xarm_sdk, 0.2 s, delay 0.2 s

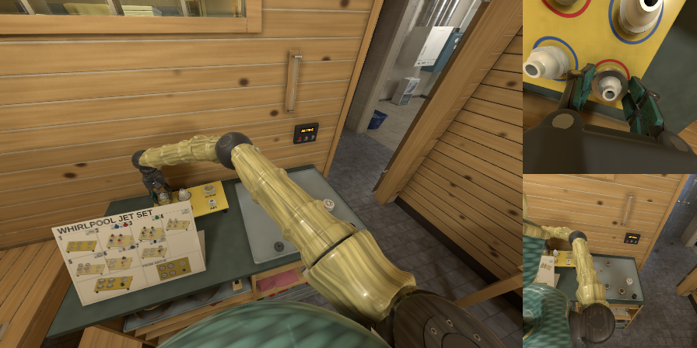R 890 214 86, 0 0 -100, -4 100 0, 56. Base. Head -22 40. Camera 129 -32 754, 71 -28 -64, -37 -93 0
arm.set_servo_cartesian([890.5, 213.5, 85.7, 179.8, 0.0, -177.5])
arm.set_gripper_position(426)
base.move(0.0, 0.0, 0.0)
head.move(-21.7, 40.0)

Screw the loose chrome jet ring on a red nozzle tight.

arm.set_servo_cartesian([890.1, 214.6, 83.3, 179.8, 0.0, -220.9])
arm.set_gripper_position(381)
base.move(0.0, 0.1, 0.0)
head.move(-21.6, 40.0)
